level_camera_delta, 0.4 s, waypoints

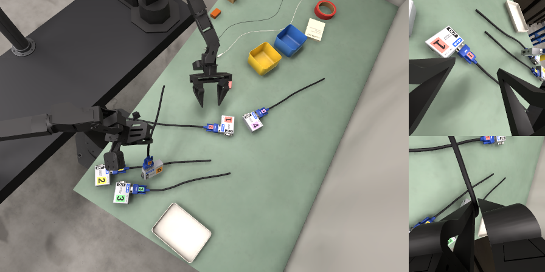R -115 809 261, 53 85 -2, 84 -53 -10, 6. L 81 893 439, 1 68 -73, -91 -30 -29, 66. Camera 992, 6 94 33, 100 -7 0

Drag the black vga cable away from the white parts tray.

R464535586512520516494 L500500500500500500499
